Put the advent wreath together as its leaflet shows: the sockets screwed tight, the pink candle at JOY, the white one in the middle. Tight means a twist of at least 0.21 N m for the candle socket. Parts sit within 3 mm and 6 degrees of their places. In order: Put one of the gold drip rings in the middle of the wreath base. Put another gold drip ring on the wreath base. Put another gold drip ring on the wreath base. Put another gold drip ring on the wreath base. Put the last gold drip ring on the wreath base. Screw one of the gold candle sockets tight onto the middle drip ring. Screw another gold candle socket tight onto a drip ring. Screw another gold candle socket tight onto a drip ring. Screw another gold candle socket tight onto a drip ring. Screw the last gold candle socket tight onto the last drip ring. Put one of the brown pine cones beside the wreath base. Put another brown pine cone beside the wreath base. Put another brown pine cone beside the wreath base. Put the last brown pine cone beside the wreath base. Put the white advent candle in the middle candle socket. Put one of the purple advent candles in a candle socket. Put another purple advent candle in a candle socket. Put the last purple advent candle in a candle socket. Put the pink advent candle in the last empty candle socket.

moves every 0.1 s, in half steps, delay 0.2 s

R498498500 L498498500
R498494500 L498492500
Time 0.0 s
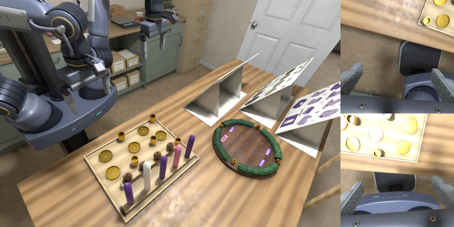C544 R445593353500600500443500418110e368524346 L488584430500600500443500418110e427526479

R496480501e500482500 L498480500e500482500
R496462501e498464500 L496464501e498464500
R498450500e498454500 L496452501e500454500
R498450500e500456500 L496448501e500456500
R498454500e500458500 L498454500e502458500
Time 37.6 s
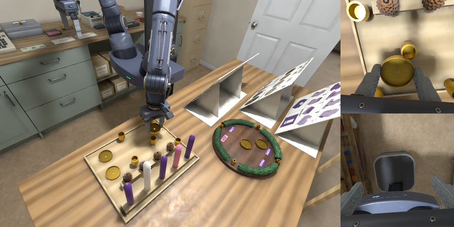C544 R395579454500600500429500570110e401510532 L497641372500600500414500449052e499521419

L611492493
L610492487500500498500
L612492486
L616492487
L614492488
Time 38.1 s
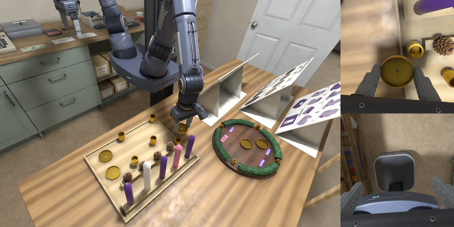C544 R395579454500600500429500570110e401510532 L527640371500600500414500449052e509521420

L614492488
L612492488
L615492490
L612490495500502500500
L611490509
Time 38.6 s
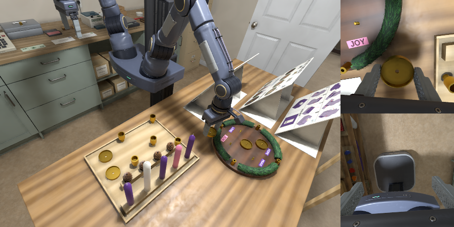C544 R395579454500600500429500570110e401510532 L557638368500600500414500449052e518527414

L611492526
L605492545498500499500
L594494560
L586510568
L575530565
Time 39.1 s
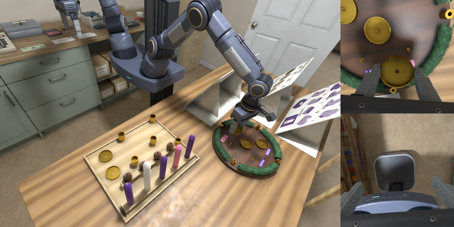C544 R395579454500600500429500570110e401510532 L586637373500600500413500450052e530536411

L547546543
L519550518500502498500
L503532505
L500510502500500500500
hold
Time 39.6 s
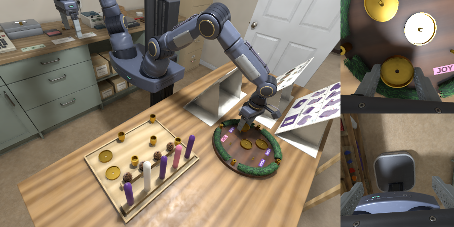C544 R395579454500600500429500570110e401510532 L599646384500600500413500451052e540542412

L499498502
hold
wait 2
L499508502
L499516504
L499514504
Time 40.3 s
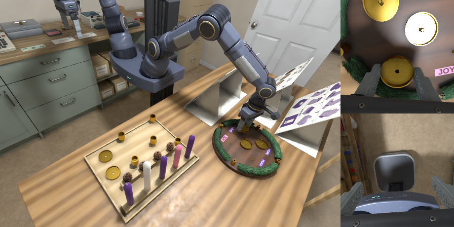C544 R395579454500600500429500570110e401510532 L599647384500600500413500451052e540543411

hold
hold
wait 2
L500504502
L500510502
hold
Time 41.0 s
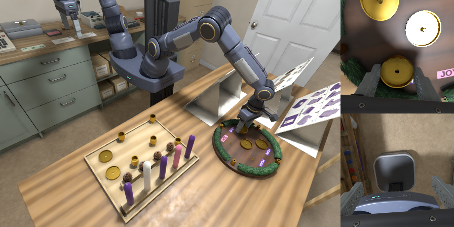C544 R395579454500600500429500570110e401510532 L599650384500600500413500451052e541544411

hold
L499498502
hold
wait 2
L500510502
L500520502
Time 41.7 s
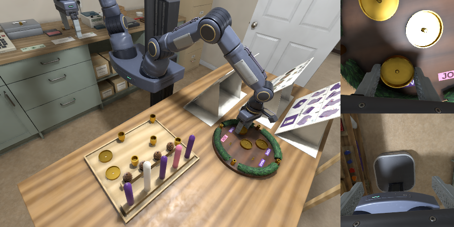C544 R395579454500600500429500570110e401510532 L599651384500600500413500451052e541545410

L499518502
hold
hold
L500498502500500500511
hold
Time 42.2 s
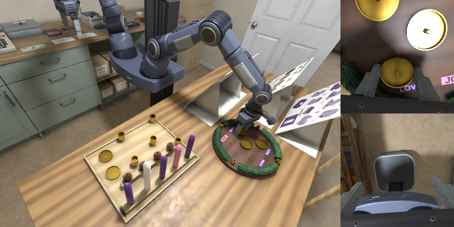C544 R395579454500600500429500570110e401510532 L599654384500600500413500451052e542547410

hold
hold
hold
L499498502
hold
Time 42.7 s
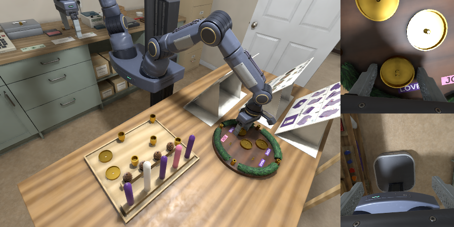C544 R395579454500600500429500570110e401510532 L599654384500600500413500451063e542547410

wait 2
L500490502
L498476500
L495442497500504498500
L490412492498510499500
L473408473496512499500
L455424455496514499500
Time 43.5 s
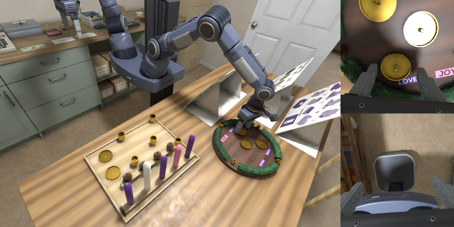C544 R395579454500600500429500570110e401510532 L598646384501600500412501453063e540544411

L437456439498512499500
L426480431498512499500
L416496431496510499500
L412502440496510499500
L405502454496510499500
